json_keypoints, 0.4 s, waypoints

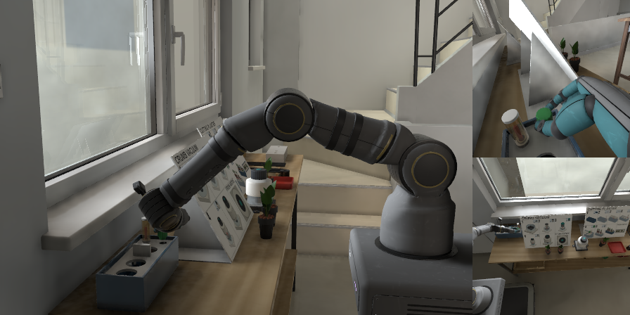R 601 -150 104, 60 -53 -60, -67 -74 0, 11, tips 13 22 105, 13 53 105, 6 38 53. Base. Camera 256 981 487, 15 -97 -18, -99 -15 0
{"arm": {"points": [529.7, -86.3, 176.5, 611.4, -138.8, 104.4, 590.8, -161.7, 104.3], "thumb": [13.2, 22.0, 104.6], "index": [12.9, 52.8, 105.2], "middle": [5.7, 38.1, 52.6]}, "base": [0.0, 0.0, 0.000]}

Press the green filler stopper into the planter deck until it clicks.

{"arm": {"points": [528.8, -87.8, 169.5, 607.3, -143.5, 97.1, 594.0, -158.4, 96.9], "thumb": [13.3, 34.0, 101.6], "index": [14.9, 42.7, 102.2], "middle": [5.7, 38.1, 52.5]}, "base": [0.0, 0.1, 0.000]}
